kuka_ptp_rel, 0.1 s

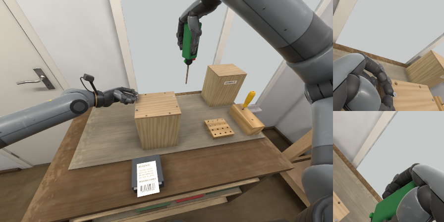R joints 84 65 -38 106 81 -94 41, 581 -146 447, 2 -2 -100, 96 29 1, 35, tips 11 20 123, 26 70 124, 6 74 124, -15 75 121. L joints 52 77 -52 121 102 -22 74, 573 56 253, -16 -94 -30, -96 8 25, 0, tips 17 -38 108, 24 -52 110, 6 -44 65, -13 -42 58. Torso joints 634. Base. Head -8 43. Camera 133 -11 574, 73 -10 -68, -14 -99 0

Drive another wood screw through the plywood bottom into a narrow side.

R: GRIP(20.1)
L: SET_thumb({thumb_x 0.2, thumb_y 1.2, thumb_z 0.1})
L: SET_index({index_x 0.5, index_y -1.5, index_z 0.1})
